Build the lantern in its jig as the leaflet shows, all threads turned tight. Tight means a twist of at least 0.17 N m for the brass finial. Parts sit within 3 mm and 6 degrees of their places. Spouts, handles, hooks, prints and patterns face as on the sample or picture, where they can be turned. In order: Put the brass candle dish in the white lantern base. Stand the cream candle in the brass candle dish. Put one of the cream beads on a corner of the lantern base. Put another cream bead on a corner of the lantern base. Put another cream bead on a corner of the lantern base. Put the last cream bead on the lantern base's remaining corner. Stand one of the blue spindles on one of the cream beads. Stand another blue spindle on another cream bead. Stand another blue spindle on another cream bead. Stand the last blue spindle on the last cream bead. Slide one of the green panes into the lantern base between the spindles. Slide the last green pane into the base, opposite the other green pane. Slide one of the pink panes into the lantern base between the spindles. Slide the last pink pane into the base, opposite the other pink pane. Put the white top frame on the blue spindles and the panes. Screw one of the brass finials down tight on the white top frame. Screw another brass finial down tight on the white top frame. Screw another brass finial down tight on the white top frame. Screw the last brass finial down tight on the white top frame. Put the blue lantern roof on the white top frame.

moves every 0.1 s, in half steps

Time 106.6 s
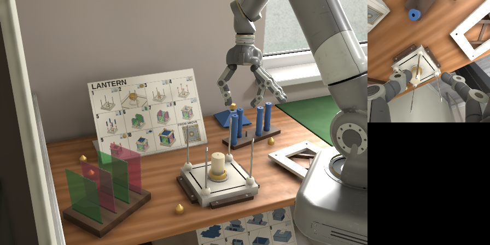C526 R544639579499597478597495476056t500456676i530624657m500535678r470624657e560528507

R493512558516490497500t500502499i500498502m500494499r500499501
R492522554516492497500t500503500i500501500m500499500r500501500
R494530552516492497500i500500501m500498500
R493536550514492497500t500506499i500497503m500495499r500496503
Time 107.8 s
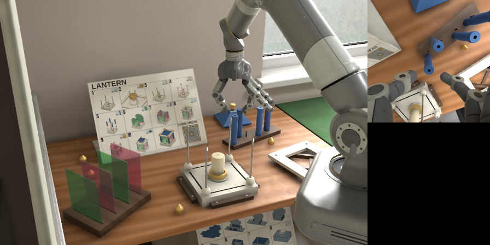C526 R542657604505600499599495488046t500464676i530624658m500534678r470619662e552541519

Ri500501499r500505496
Rr500508493
R502498500r500504496
Ri500502498
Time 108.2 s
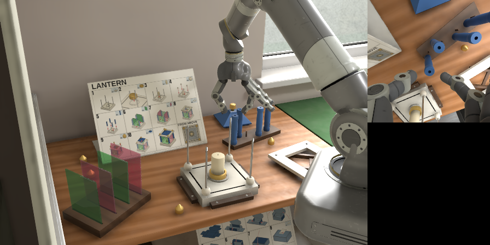C526 R541658604505600500599495488046t500464676i530623659m500534678r470625657e552541519

hold
R500504500t500505500i500502498m500495500
R502514500
R504528501t500505500m500495500
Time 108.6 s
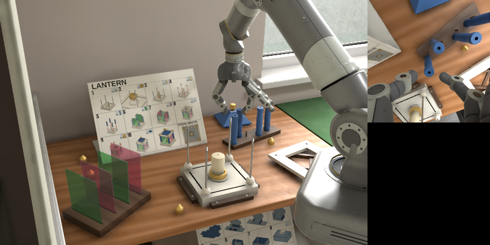C526 R541658604505600500599495488043t500466676i530623659m500532678r470625657e551542519

R506540501t500505500m500495500
R506540501t500505500m500495500
R502532500t500505500m500495500
R500518500t500505500m500495500
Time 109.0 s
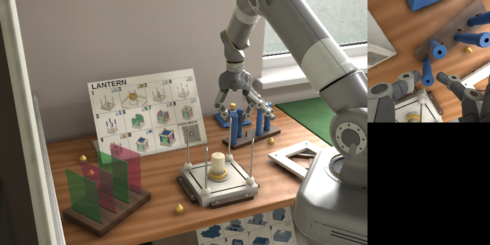C526 R543667605505600499599495488030t500472676i530622660m500525678r470625657e550545522

Rt500505500m500495500
Rt500505500m500495500
Rt500505500m500495500
Rt500505500m500495500
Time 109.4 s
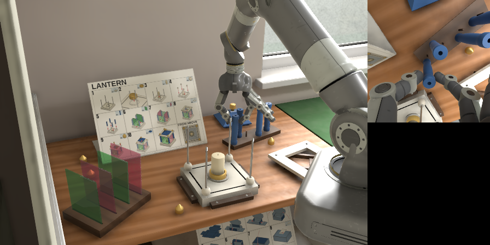C526 R543668604505600499599495488020t500477676i530622660m500520678r470625657e550545522

Rt500503499m500494498r500499501
Rt500509496i500499500m500483493r500494505
Rt500516493i500495504m500473487r500493506
Rt500518492i500493506m500472486r500492506
Rt500518493i500494505m500472487r500492506
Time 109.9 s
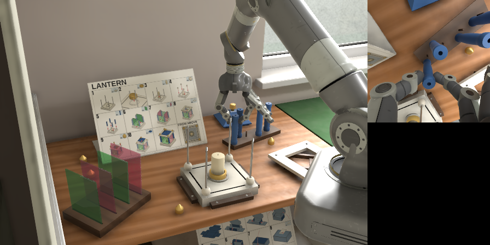C526 R543668604505600499599495488016t500479675i530615665m500518677r470618662e550545522

Rt500518493i500495503r500492506
R500494500t500513496i500495503m500480492r500492505
R500484500t500507498i500497502m500488496r500492505
R500470500r500492505
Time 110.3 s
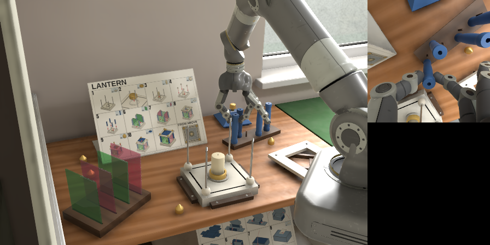C526 R543666605505600500599495488016t500479675i530605672m500518678r470609669e550545522

R500458500t500508497i500503498r500492505e516480489
R500444498m500487495r500492505e517476484
R499432494r500491504
R495420485500502500500
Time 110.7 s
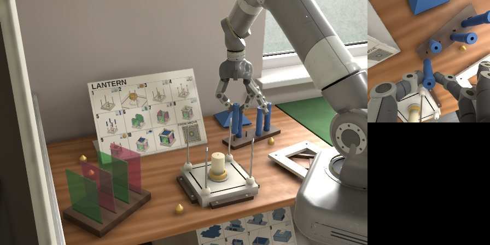C526 R543657604505600500599495488017t500478676i530604673m500518678r470601674e553539518

R493412475t500509497m500485495r500495502
R493410463t500511496m500483493
R489412455t500513495m500480492
R485418446t500515494m500477490
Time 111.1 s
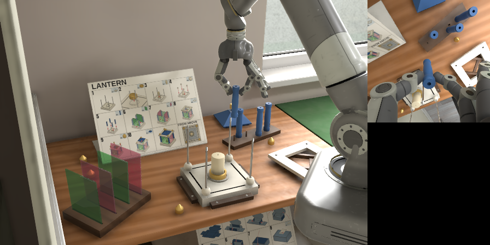C526 R541635596504600500599496487016t500479675i530604673m500518678r470595676e557529507

R484424438t500517493m500474488
R482432430498502498500t500518493m500472487
R480442420
R480464418
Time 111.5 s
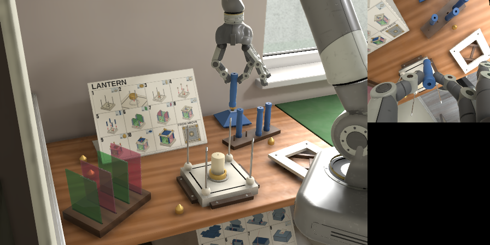C526 R537620581505600500599495486015t500479675i530604673m500518678r470594676e564520492

R481490424
R487510441498502498500
R492520469t500515494m500475489
R496518489t500513495m500478491
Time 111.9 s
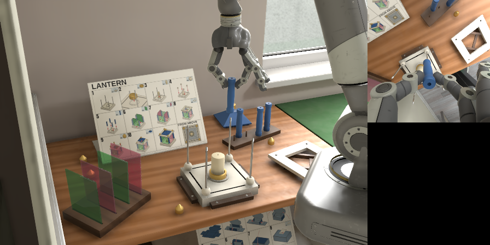C526 R534620569505600500599495485015t500479675i530604673m500518678r470594676e568517485

Rt500508497i500503498m500487495r500498501
R500502500t500507498r500499501
hold
Rr500501500
